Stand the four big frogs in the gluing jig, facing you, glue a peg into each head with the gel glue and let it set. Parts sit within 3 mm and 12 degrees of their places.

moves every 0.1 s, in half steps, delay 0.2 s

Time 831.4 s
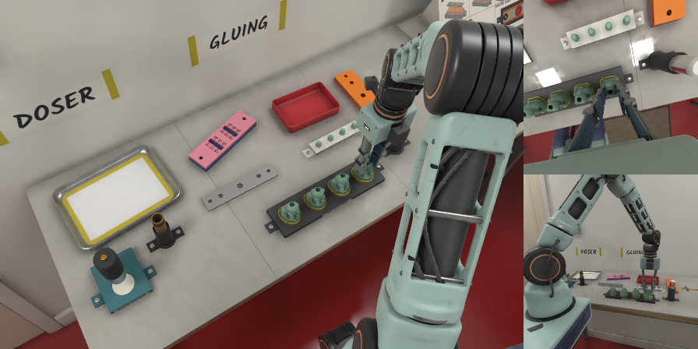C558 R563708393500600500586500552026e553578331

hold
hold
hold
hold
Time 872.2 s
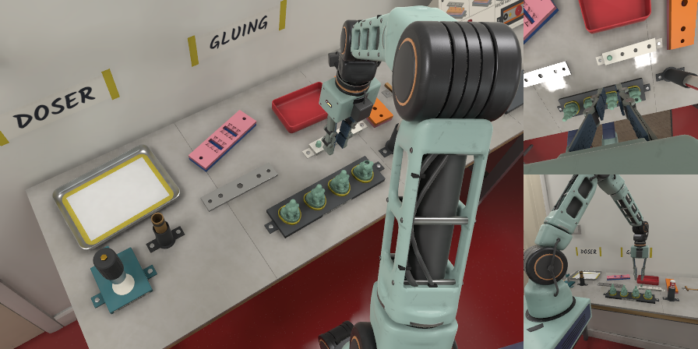C558 R543697401500600500585500552024e544575328

R487552540
R495552520
R500532506
R500510500
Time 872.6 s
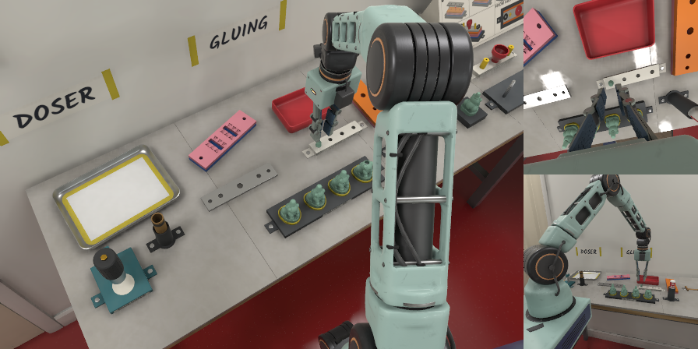C558 R539707414500600499585500552024e542586341

R500500500
hold
hold
hold
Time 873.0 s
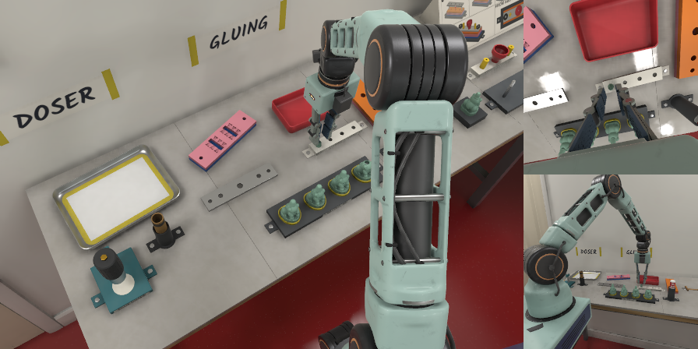C558 R539710414500600500585500552024e542588343

R501500499
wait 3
R500514500
R500526500
R501528499
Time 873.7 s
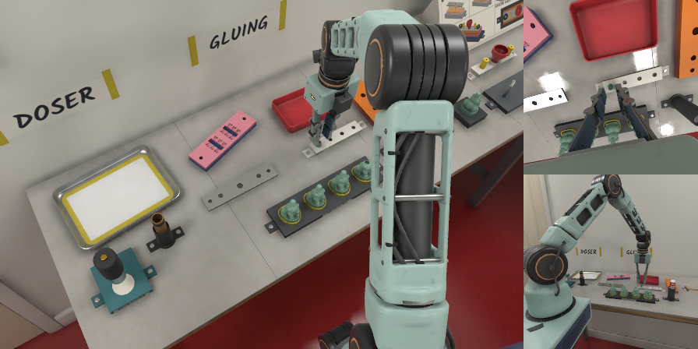C558 R539710414500600500585500552024e542588343

R501518499
R500508500
R500504500
hold
